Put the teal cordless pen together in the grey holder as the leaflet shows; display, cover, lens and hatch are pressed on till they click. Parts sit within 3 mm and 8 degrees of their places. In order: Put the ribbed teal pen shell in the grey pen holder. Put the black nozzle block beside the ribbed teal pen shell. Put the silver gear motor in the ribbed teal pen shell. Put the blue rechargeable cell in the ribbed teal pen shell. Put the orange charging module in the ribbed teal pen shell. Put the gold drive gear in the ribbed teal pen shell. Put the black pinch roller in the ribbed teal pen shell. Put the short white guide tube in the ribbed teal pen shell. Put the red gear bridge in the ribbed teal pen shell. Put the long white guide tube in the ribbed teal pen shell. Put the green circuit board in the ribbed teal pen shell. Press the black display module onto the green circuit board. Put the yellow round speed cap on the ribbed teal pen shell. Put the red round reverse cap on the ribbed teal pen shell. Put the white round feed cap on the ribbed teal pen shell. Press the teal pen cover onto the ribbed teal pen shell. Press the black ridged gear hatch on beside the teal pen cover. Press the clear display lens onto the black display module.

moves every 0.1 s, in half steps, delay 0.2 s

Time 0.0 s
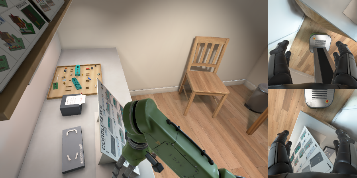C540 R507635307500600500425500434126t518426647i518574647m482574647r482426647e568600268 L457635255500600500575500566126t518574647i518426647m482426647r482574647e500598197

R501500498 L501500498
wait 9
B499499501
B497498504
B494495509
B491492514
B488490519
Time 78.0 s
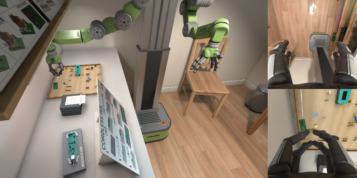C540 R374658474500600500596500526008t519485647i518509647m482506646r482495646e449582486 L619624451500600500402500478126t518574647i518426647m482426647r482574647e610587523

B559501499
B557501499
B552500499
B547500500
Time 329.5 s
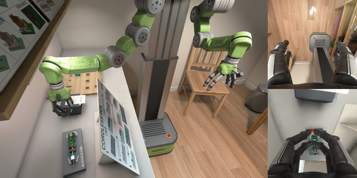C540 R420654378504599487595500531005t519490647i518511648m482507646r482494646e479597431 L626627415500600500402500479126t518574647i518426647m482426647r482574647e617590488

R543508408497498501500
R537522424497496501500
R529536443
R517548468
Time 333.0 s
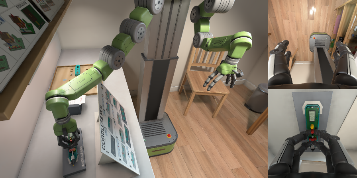C540 R432671348504599487594501535006t519490648i518511648m482507646r482494646e479589413 L626627415500600500402500479126t518574647i518426647m482426647r482574647e617590488

Rt500497500i500503500m500503500r500497500
Rt500497499i500502499m500505500r500494500
Rt500499499
Ri500500499
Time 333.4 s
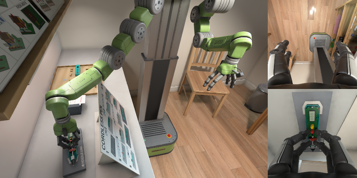C540 R432671348504599487594501535012t519486648i518514648m482510646r482490647e479589413 L626627415500600500402500479126t518574647i518426647m482426647r482574647e617590488

hold
R502496501
R502492501
R502486504
R502478504
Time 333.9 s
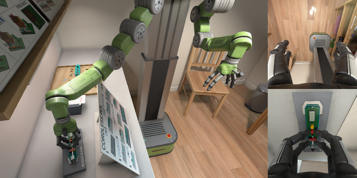C540 R432671348504599487594501535013t519485647i518514647m482513646r482486647e479589413 L626627415500600500402500479126t518574647i518426647m482426647r482574647e617590488

R501478503
hold
hold
hold
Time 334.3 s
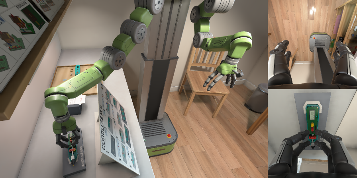C540 R432668348504599487594501535013t519486647i518514647m482513646r482486647e479590413 L626627415500600500402500479126t518574647i518426647m482426647r482574647e617590488

R502476501t500498500i500502500m500503500r500498500
R502454501
R503442502t500499500m500502500
R502444504
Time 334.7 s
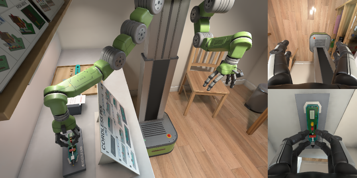C540 R432665348504599487594501535015t519485647i518515647m482515646r482485647e480590414 L626627415500600500402500479126t518574647i518426647m482426647r482574647e617590488

R502448504
R501458503
R502476501
R502490501
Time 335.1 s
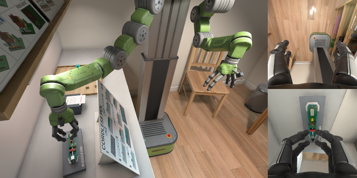C540 R433654348504599486594501535016t519484647i518516647m482516646r482484647e481590415 L626627416500600500402500479126t518574647i518426647m482426647r482574647e617590488

hold
hold
B498500500
B490500500
B479500500
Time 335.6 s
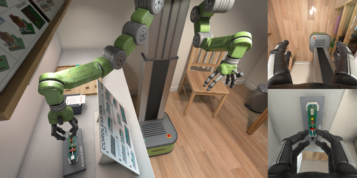C540 R432652348504599487594501535016t519484647i518516647m482516646r482484647e481590415 L626627415500600500402500479126t518574647i518426647m482426647r482574647e617590488

B468500501
R498492513 B459500501
B450500500
B443500500
